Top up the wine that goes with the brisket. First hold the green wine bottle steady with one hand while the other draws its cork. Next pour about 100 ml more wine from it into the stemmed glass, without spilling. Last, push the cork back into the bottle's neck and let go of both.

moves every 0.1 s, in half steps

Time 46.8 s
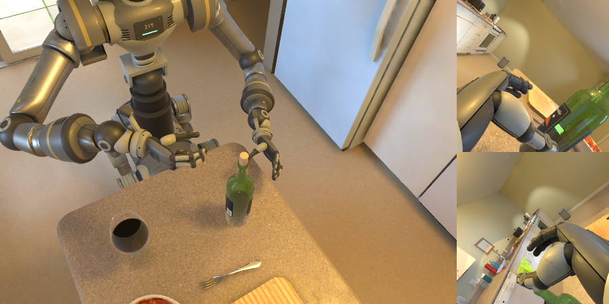C554 R489673380593500537537500407036t512515605i520564605m505564605r492534555l482533550e369702408 L531740410449501414414507551081t512510603i517411604m503410605r489410602l476412586e530747537

hold
R500502500 L502502500
R500504500
hold
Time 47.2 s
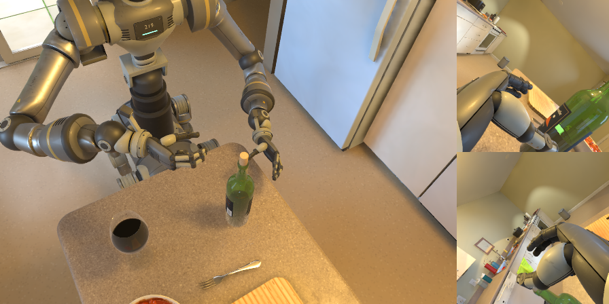C554 R489673380593500537537500407036t512515605i520564605m505564605r492534555l482533550e369702408 L531740410449501414414507551081t512510603i517411604m503410605r489410602l476412586e530747537

L500502500
hold
hold
hold
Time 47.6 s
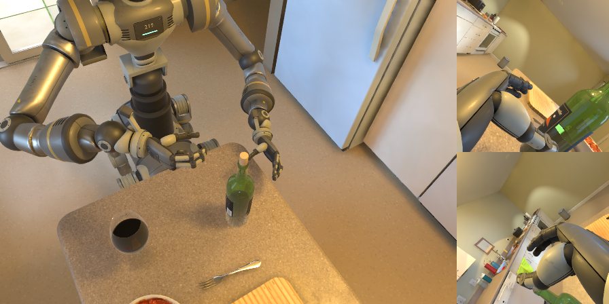C554 R489673380593500537537500407036t512515605i520564605m505564605r492534555l482533550e369702408 L531740410449501414414507551081t512510603i517411604m503410605r489410602l476412586e529747537

hold
hold
hold
hold
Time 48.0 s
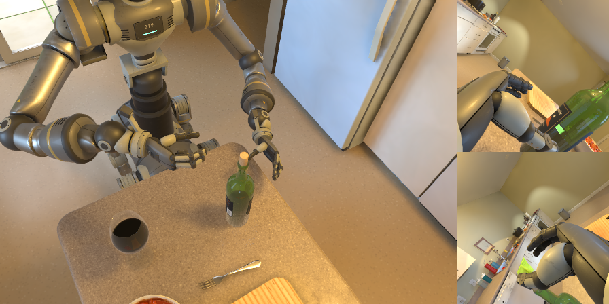C554 R489673380593500537537500407036t512515605i520564605m505564605r492534555l482533550e369702408 L531740410449501414414507551081t512510603i517411604m503410605r489410602l476412586e529747537

hold
hold
hold
hold
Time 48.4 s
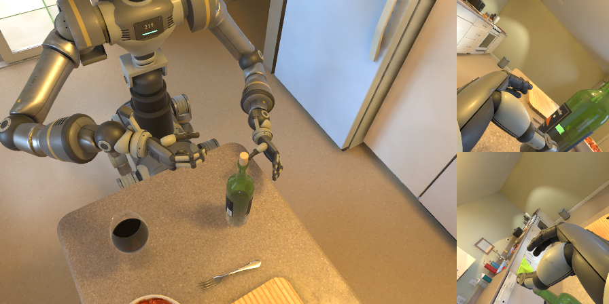C554 R489673380593500537537500407036t512515605i520564605m505564605r492534555l482533550e369702408 L531740410449501414414507551081t512510603i517411604m503410605r489410602l476412586e529747537

hold
hold
hold
hold
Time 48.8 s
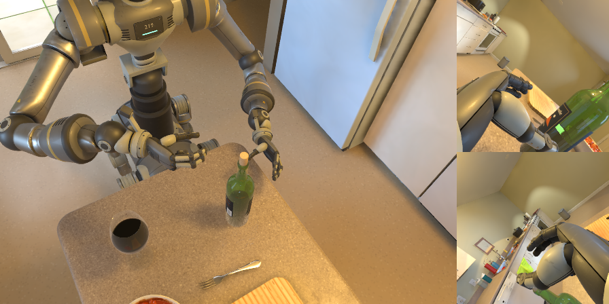C554 R489673380593500537537500407036t512515605i520564605m505564605r492534555l482533550e369702408 L531740410449501414414507551081t512510603i517411604m503410605r489410602l476412586e529747537

hold
hold
hold
hold
